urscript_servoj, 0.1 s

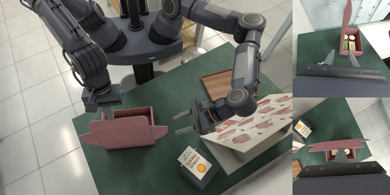R joints -8 34 16 80 -37 65 36, 564 -118 305, 26 -1 -97, -3 -100 0, 0. L joints 35 70 71 63 -32 73 -74, 599 108 228, -3 -79 -61, -100 3 2, 42. Torso joints 566. Base. Camera 835 21 886, -48 -2 -87, 11 99 -8
servoj([-0.1392, 0.5851, 0.2847, 1.4004, -0.6471, 1.1307, 0.6281]) # right
rq_move(255) # right
servoj([0.6110, 1.2267, 1.2323, 1.1067, -0.5605, 1.2775, -1.2946]) # left
rq_move(157) # left
set_torso([0.566])
set_base([0.000, 0.000, 0.0000])

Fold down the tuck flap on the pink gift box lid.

servoj([-0.1333, 0.5617, 0.2731, 1.5133, -0.6548, 1.0627, 0.6709]) # right
servoj([0.6055, 1.2286, 1.2313, 1.0960, -0.5596, 1.2835, -1.2953]) # left
rq_move(164) # left
set_torso([0.565])
set_base([0.000, 0.000, 0.0001])
